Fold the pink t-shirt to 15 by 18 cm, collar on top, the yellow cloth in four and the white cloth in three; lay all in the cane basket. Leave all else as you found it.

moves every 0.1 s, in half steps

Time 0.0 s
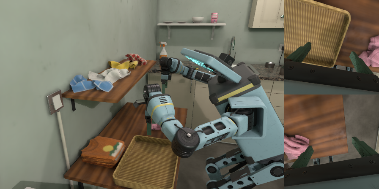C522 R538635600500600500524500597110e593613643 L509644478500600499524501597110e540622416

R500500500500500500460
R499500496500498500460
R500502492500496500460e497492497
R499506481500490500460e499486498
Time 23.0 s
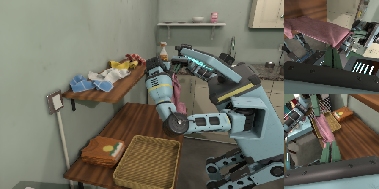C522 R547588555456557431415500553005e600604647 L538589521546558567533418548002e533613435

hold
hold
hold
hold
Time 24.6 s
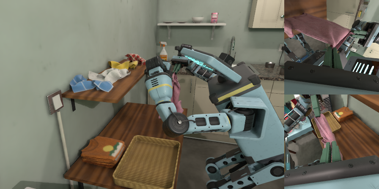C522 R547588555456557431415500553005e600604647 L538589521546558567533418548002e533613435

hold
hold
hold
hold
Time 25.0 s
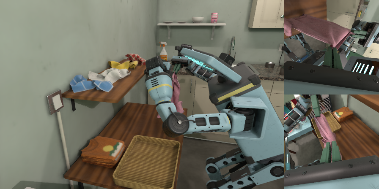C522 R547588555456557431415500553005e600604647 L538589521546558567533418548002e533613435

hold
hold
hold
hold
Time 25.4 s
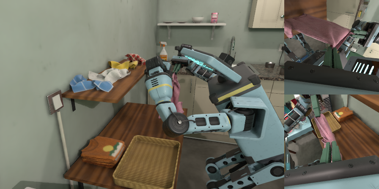C522 R547588555456557431415500553005e600604647 L538589521546558567533418548002e533613435

hold
hold
hold
hold
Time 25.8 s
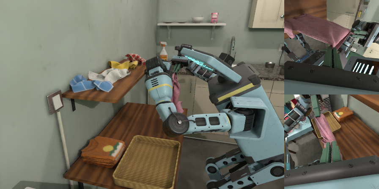C522 R547588555456557431415500553005e600604647 L538589521546558567533418548002e533613435

hold
hold
hold
hold
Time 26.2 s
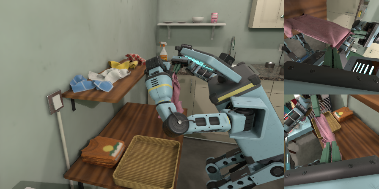C522 R547588555456557431415500553005e600604647 L538589521546558567533418548002e533613435

hold
hold
hold
hold
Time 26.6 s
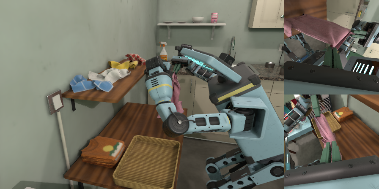C522 R547588555456557431415500553005e600604647 L538589521546558567533418548002e533613435

hold
hold
hold
hold
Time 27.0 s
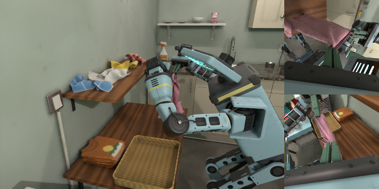C522 R547588555456557431415500553005e600604647 L538589521546558567533418548002e533613435

hold
hold
hold
hold
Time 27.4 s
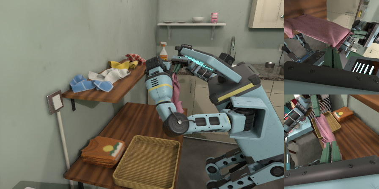C522 R547588555456557431415500553005e600604647 L538589521546558567533418548002e533613435

hold
hold
hold
hold
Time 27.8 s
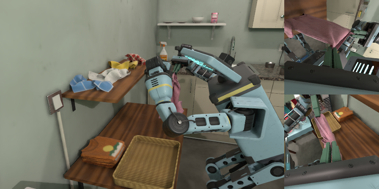C522 R547588555456557431415500553005e600604647 L538589521546558567533418548002e533613435

hold
hold
hold
hold
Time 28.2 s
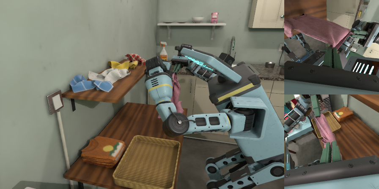C522 R547588555456557431415500553005e600604647 L538589521546558567533418548002e533613435

hold
hold
hold
hold
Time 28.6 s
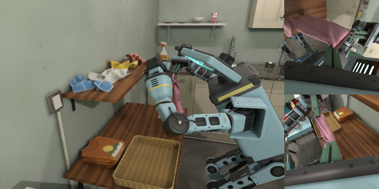C522 R547588555456557431415500553005e600604647 L538589521546558567533418548002e533613435

hold
hold
hold
hold
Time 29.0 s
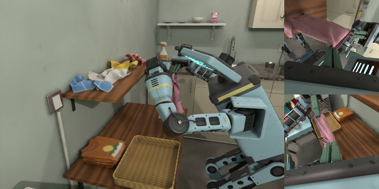C522 R547588555456557431415500553005e600604647 L538589521546558567533418548002e533613435

hold
hold
hold
hold
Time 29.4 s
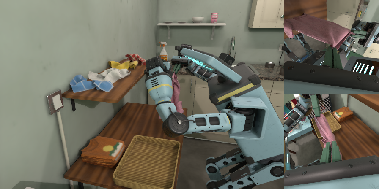C522 R547588555456557431415500553005e600604647 L538589521546558567533418548002e533613435

hold
hold
hold
hold
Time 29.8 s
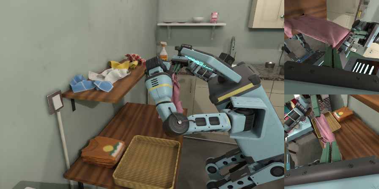C522 R547588555456557431415500553005e600604647 L538589521546558567533418548002e533613435

hold
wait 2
R504500501 L502498499501498498500
R508500500500498500500 L507498498499494496500
R514500502500494500500 L515498498496488493500
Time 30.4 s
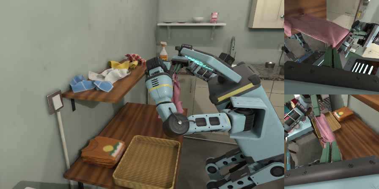C522 R547588555457557430415500553005e600604647 L538589521546557568530418549002e533613434

R520500502501492502500 L521498498495484490500
R527500501501490502500 L526498497493482488500
R529500502503488503500 L528498498492478485500
R526500503503488503500 L527498500492478483500
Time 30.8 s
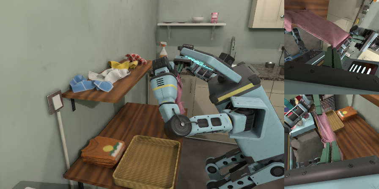C522 R553588556461557428411498546005e601605648 L544588520541557571515419556002e535613430

R524500503501488502500 L525500499492478483500
R524500505501488502500 L523500498492478485500
R524500505501488502500 L521500500492476485500e513482470
R524500505503486503500 L520500502492476485500e512482474
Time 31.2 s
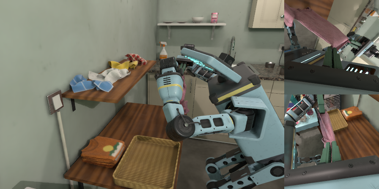C522 R558588556466557425408495538005e603607649 L549588521535557574495422562002e537610424

R522500504503488503500e512502510 L518500501494478486500
R519504506500494500500 L516502501494478484500
R519510508497498497500 L518508503495478482500
R519520508495502494500 L517520505495480480500
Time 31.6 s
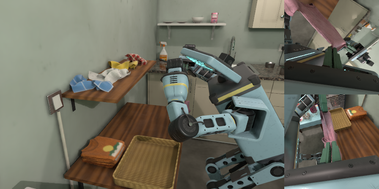C522 R562589557470557423406495533005e606608651 L553589521529557577475427563002e539608420

R517530507495504494500 L515530506495480480500
R510532507495504494500 L511534505495480480500
R504532507496506493500 L503532503497478480500
R496530507494508492500 L493530504499478481500
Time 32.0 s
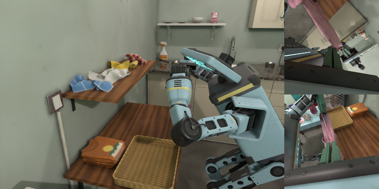C522 R565596559469555422407500537005e612613654 L555596523525555580455433560002e541610416

R488528507493510494500 L484528506499478481500
R477528508493510494500 L475528507499478483500
R470526510493510494500 L469528508499476483500
R463526512493510494500 L464530510499476481500
